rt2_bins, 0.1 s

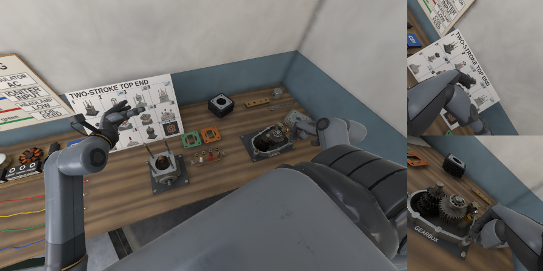R 246 -591 76, 1 -2 -100, 97 -22 2, 0, tips 16 45 122, 24 52 125, 6 50 123, -13 40 65. L 549 -1 295, 37 -92 -10, -83 -38 40, 96, tips 17 13 122, 29 -106 123, 6 -107 125, -18 -107 121. Base. Camera 112 -34 678, 48 -27 -83, -48 -88 0

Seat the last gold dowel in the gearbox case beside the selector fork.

0 128 128 126 128 128 128 255 127 123 132 128 131 130 128 131 130 128 128 127 128 128 128 128 128 128 0 128 128 128 128 128 128 128 128 128 128 128 128 128 128 128
